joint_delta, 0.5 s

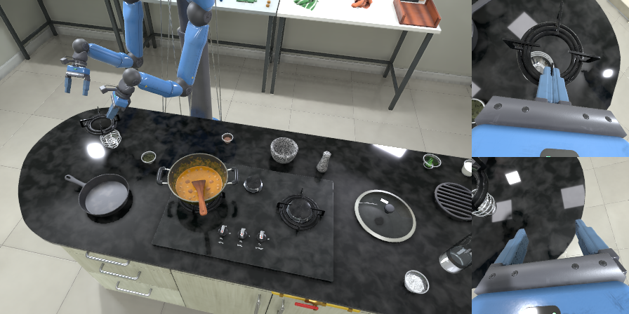R joints 13 5 127 23 -92 157, 551 -233 988, 67 24 -70, 34 -94 0, 85. L joints -12 19 115 16 -98 162, 589 50 999, 49 -38 -78, -60 -80 0, 3. Torso joints 650. Base. Camera 1180 1077 1959, -55 -33 -77, -52 85 1

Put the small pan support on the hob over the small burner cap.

R500499501499500500500 L662393631582469426497 B500500500
